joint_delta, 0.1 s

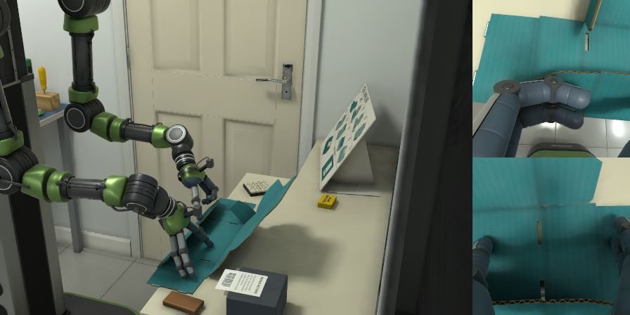R joints -5 -1 93 40 -64 74, 576 -128 799, 54 -4 -84, -1 -100 4, 126, tips 0 -76 145, 12 74 147, -12 75 146. L joints -2 -12 102 49 -58 61, 525 137 806, 67 -1 -75, -1 -100 1, 67, tips 0 105 125, 12 20 106, -12 21 106. Torso joints 645. Base. Camera 1027 -1195 1563, -29 88 -39, 95 32 1

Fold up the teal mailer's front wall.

R490503485476501500493t500506503m500497501 L563473557486421519496t500494506m500500500 T499 B500500500
